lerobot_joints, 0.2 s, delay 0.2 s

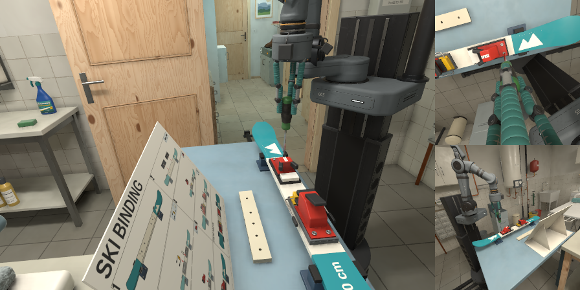R joints 29 -55 -1 129 -17 62 13, 407 28 238, -1 -1 -100, -6 -100 1, 31. Torso joints 844. Base. Camera 960 476 471, -49 -75 -45, -81 58 -7
{"j1.pos": 28.6, "j2.pos": -55.0, "j3.pos": -0.7, "j4.pos": 128.7, "j5.pos": -16.8, "j6.pos": 61.7, "j7.pos": 13.3, "grip.pos": 24, "t1.pos": 843.7, "forward.pos": 0.0, "left.pos": 0.0, "turn_left.pos": 0.0}

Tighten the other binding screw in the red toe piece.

{"j1.pos": 21.7, "j2.pos": -44.9, "j3.pos": -3.0, "j4.pos": 131.7, "j5.pos": -16.1, "j6.pos": 60.5, "j7.pos": 64.0, "grip.pos": 12, "t1.pos": 843.6, "forward.pos": -0.1, "left.pos": -0.1, "turn_left.pos": 0.0}
